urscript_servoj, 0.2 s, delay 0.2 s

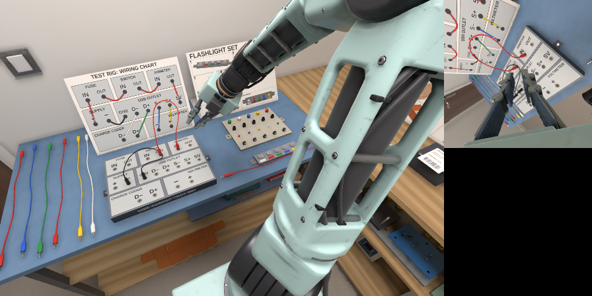R joints 68 17 52 123 34 33 -6, 501 -31 226, 43 39 -81, -50 -64 -58, 18. Torso joints 370. Base. Camera -9 103 684, 61 -27 -75, -41 -91 0
servoj([1.1877, 0.2916, 0.9067, 2.1460, 0.5902, 0.5792, -0.1029])
rq_move(222)
set_torso([0.370])
set_base([0.000, 0.000, 0.0000])

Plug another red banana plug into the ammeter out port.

servoj([1.1441, 0.6171, 0.6081, 1.9473, 0.4605, 0.9050, 0.1923])
